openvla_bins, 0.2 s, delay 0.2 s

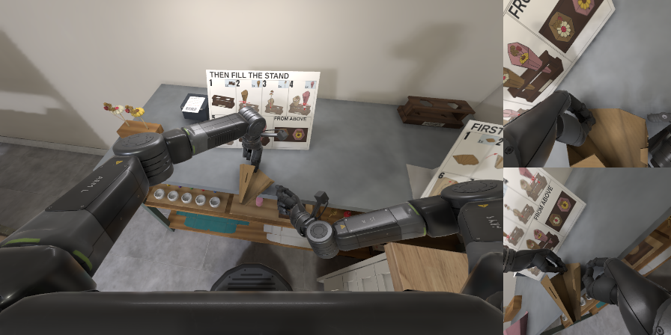R 63 98 643, -86 -23 45, 50 -21 84, 0, tips 32 78 95, 29 110 121, 5 40 64, -10 37 59, -22 38 54. L 7 7 736, -15 91 38, -23 34 -91, 0, tips 16 -48 118, 23 -50 125, 6 -45 122, -10 -42 58, -22 -41 53. Base. Head 0 54. Camera 620, 0 -58 -81

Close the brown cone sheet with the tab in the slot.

128 128 127 128 128 128 0 128 128 128 128 128 128 128 128 128 128 128 128 128 128 128 128 130 129 128 128 128 6 127 130 128 129 127 128 128 128 128 128 128 128 128 128 128 128 128 128 128 128
